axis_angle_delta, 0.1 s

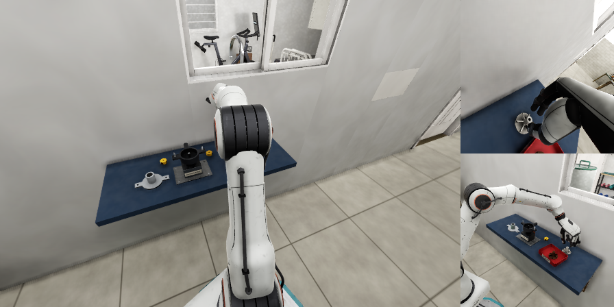R 592 -439 80, 0 -1 -100, 7 -100 1, 29, tips 21 41 177, 34 91 178, 9 91 178, -14 57 94, -30 56 84. Base. Camera 8 101 613, 60 -48 -64, -63 -78 0

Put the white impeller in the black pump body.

position: 0.0 -0.1 -0.5; gripper: 2.9; thumb: 0.0 0.0 0.0; index: 0.0 0.0 0.0; middle: 0.0 0.0 0.0; ring: 0.0 0.0 0.0; little: 0.0 0.0 0.0
base: 0.0 0.0 0.0
